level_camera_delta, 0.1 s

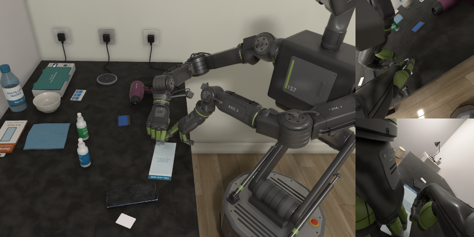R -33 760 823, -2 97 -22, -10 -22 -97, 0, tips 18 38 109, 20 48 107, 7 45 63, -10 43 56, -22 42 51. L 78 783 880, 22 98 3, 98 -22 4, 30, tips 55 -104 74, 27 -144 97, 5 -153 102, -11 -45 114, -29 -46 106. Camera 811, 2 61 79, 100 -3 0

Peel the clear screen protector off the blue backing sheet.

R504500499500500500501t505520488i504484485m500500500r500500500l501499501 L500500500500500500499t500500500i500500500m500500500r501509493l501508495
